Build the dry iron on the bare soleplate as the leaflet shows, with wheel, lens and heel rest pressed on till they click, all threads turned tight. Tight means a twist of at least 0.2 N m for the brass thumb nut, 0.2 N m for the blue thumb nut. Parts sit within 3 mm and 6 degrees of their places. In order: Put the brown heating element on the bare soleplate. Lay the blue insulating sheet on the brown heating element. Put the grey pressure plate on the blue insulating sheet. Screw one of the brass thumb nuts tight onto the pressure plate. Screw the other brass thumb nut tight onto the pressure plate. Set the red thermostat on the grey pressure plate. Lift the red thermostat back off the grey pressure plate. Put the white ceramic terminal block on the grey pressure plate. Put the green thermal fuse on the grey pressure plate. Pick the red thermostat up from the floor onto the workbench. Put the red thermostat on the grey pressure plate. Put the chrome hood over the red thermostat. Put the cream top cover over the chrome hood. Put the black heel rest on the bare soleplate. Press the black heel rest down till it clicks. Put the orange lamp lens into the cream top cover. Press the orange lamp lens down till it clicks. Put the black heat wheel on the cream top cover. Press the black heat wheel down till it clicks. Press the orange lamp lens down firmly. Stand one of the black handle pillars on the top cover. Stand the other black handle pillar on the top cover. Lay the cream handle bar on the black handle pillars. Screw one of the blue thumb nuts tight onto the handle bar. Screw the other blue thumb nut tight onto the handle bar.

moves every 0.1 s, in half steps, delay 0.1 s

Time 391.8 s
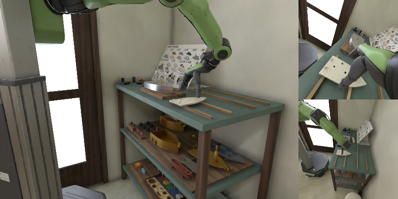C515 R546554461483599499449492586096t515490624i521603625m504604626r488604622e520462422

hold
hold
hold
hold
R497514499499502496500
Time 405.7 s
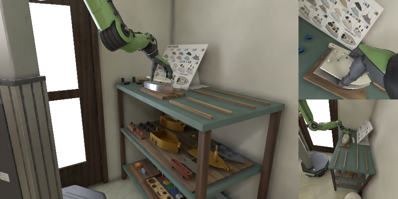C515 R516547519495600502587503549085t515496625i521597626m504595625r488593622e471495435

R497508499
R498508501
R498508501
R500506500
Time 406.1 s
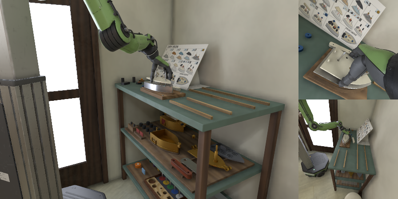C515 R516549519495600502587504550085t515496625i521597626m504595625r488593622e471495436

R499506498500500500500
hold
hold
Rt499505501i500497501m500499501r500499500
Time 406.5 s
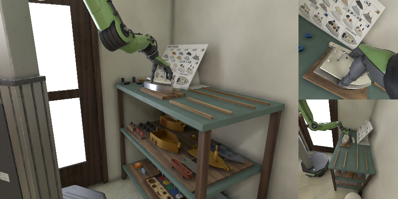C515 R516549518495600502587503550085t516496625i521597626m504595625r488593622e471495435

Rt500501500i499500500m499500500r500501500
Rt500499500i500502500m500502500r500502500
Rt500498500i500503500m500503500r500503500
Rt500497500i500504500m500505500r500504500
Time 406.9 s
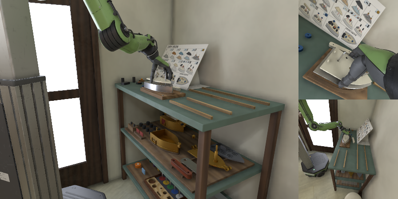C515 R516549518495600502587503550089t516494625i520600626m504595625r488595622e471495435

R498504501t500496499i500504499m500510500r500509500
Rm500512500r500509500
Rm500510500
Ri501504499m500503500
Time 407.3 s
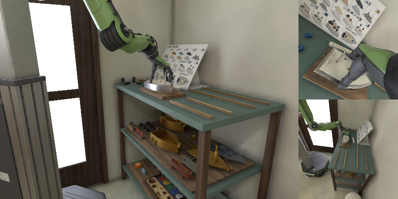C515 R516549518495600502587503550096t516491624i520600626m504606625r488604622e471495435

Rm500498500
Ri501505498
Rt499499500i500504499
Ri500501500
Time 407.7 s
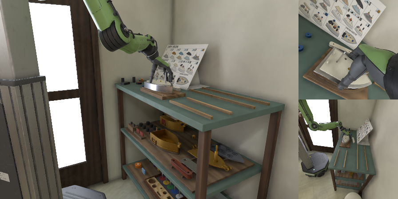C515 R516549518495600502587504550096t515490624i521604625m504606625r488605622e470495436

Rm500498501
R498498501
R498496501
R500492500
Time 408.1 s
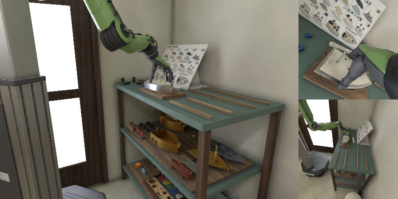C515 R515549518495600502587504550096t515489623i521603625m504605626r488605622e470495436

R500486500
R500480500
R498474501499502498500m500501499
R498478501
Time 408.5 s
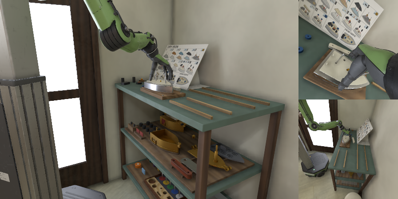C515 R515546518496600501587503549096t515489623i521603625m504604626r488605622e471495435

R500488500
hold
hold
hold
R505464484499508498500t500511501i500493500m500491500r500492500
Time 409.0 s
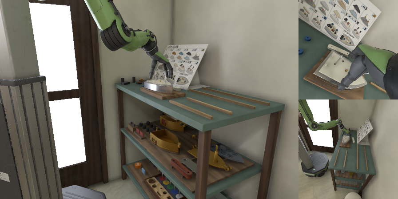C515 R516544518496600501587503549096t515489623i521603625m504605625r488605622e472494435

R512430465499520496500t500515501i500489500m500487500r500488500
R512420450499526496500t500513500i500488500m500487500r500489500
R500430441499526496500t500505500i500498500m500498500
R486448429499524496500t501526499i500486501m500491500r500495500
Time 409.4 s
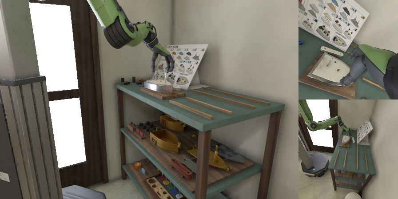C515 R517530510499600501593501536073t515504624i521591625m504592625r488593622e478491427

R476470417499522498500t500501500i500497500m500497500
R470494411500518500500
R468510412500514500500
R472520419
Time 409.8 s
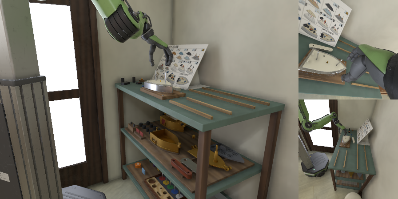C515 R512525493501600502598499521065t515508625i521588626m504589625r488590622e481484410

R476526430501502502500
R483526445
R487520458501498502500
R493510477
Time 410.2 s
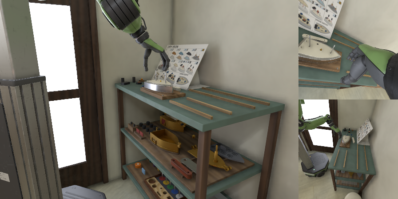C515 R508530479500600502598500519068t515505624i521589626m504589625r488590622e483476397

hold
hold
R499502503
hold
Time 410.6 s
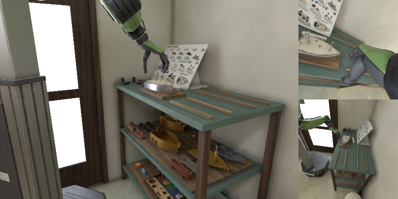C515 R507531477500600503598500520068t515505624i521589626m504589625r488590622e483475396

B500500505
B500500514
B500500525
B500500535
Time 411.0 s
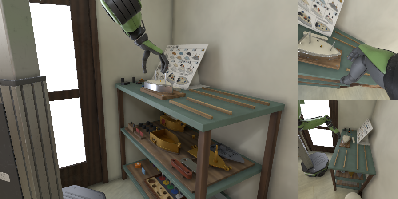C515 R506531480499600503597500523068t515505624i521589626m504589625r488590622e484475399

R499500503 B500500545
B500500553
B500500560
B500500566
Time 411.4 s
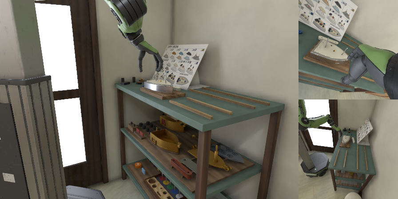C515 R499531496499600502593500536068t515505624i521589626m504589625r488590622e488476414

R499500503 B500500572
B500500577
B500500580
B500500581
